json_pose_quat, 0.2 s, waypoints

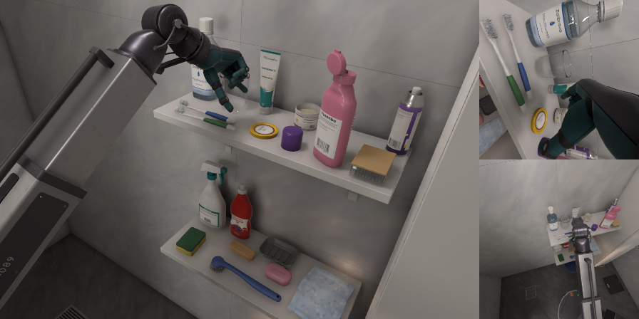R 436 -579 1438, -31 -51 -80, 85 -53 1, 58, tips 15 -5 122, 16 100 120, 6 37 87, -9 31 79, -19 32 71. Camera -284 -421 1753, 81 -19 -55, -21 -98 4
{"arm": {"position": [0.436, -0.579, 1.438], "rotation": [0.155, 0.831, 0.459, -0.273], "gripper": 0.058, "thumb": [0.015, -0.005, 0.122], "index": [0.016, 0.100, 0.120], "middle": [0.006, 0.037, 0.087], "ring": [-0.009, 0.031, 0.079], "little": [-0.019, 0.032, 0.071]}}

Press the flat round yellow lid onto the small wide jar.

{"arm": {"position": [0.424, -0.623, 1.433], "rotation": [0.158, 0.833, 0.433, -0.304], "middle": [0.007, 0.036, 0.086], "ring": [-0.009, 0.031, 0.078], "little": [-0.018, 0.032, 0.071]}}
